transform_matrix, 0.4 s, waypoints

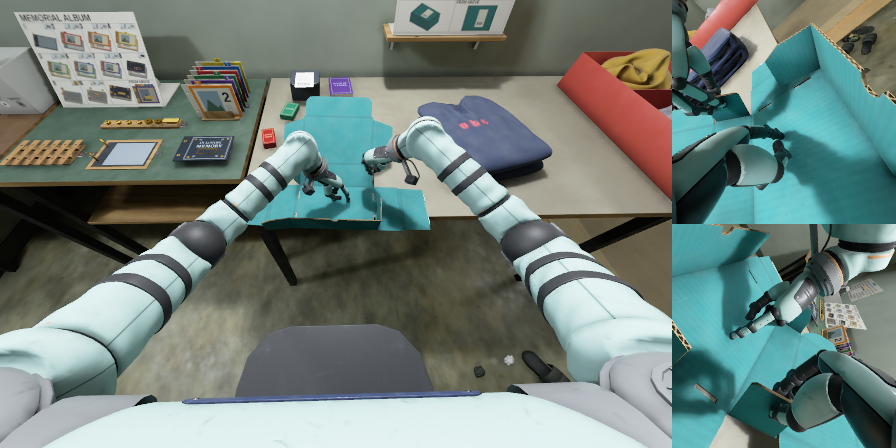R 604 -122 874, 33 -9 -94, 28 96 1, 0, tips 10 32 104, 20 40 105, 3 44 105. L 540 10 819, -8 20 -98, -32 92 22, 0, tips 27 -65 79, 29 -98 99, 4 -34 54. Base. Head -1 52. Camera 127 -1 1360, 52 -1 -85, -2 -100 0
right matrix: -0.901 0.282 0.330 0.604 0.267 0.959 -0.089 -0.122 -0.342 0.008 -0.940 0.874; gripper: 0.000; thumb: 0.010 0.032 0.104; index: 0.020 0.040 0.105; middle: 0.003 0.044 0.105
left matrix: -0.942 -0.324 -0.082 0.540 -0.334 0.921 0.200 0.010 0.011 0.216 -0.976 0.819; gripper: 0.000; thumb: 0.027 -0.065 0.079; index: 0.029 -0.098 0.099; middle: 0.004 -0.034 0.054
base: 0.000 0.000 0.000
head: -0.023 0.905

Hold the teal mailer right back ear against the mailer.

right matrix: -0.845 0.480 0.236 0.562 0.464 0.877 -0.126 -0.121 -0.268 0.003 -0.964 0.857; thumb: 0.017 0.046 0.098; index: 0.017 0.031 0.101; middle: 0.003 0.039 0.102
left matrix: -0.940 -0.327 -0.093 0.539 -0.340 0.908 0.245 0.012 0.004 0.262 -0.965 0.810; index: 0.025 -0.101 0.098
